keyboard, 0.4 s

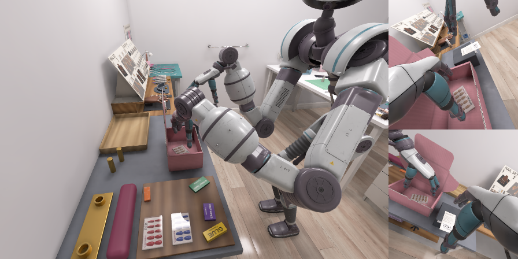R 45 393 899, -5 99 -12, -99 -6 -15, 119, tips 21 -14 152, 30 130 154, 6 130 155. L -50 476 699, -2 100 3, 44 3 -90, 106, tips 22 9 153, 29 -125 154, 6 -111 153. Base. Camera 1375, 0 54 84, 100 0 0

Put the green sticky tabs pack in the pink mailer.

L> x23 thumb 0 4 0 index -4 -3 -1 middle 2 35 -51
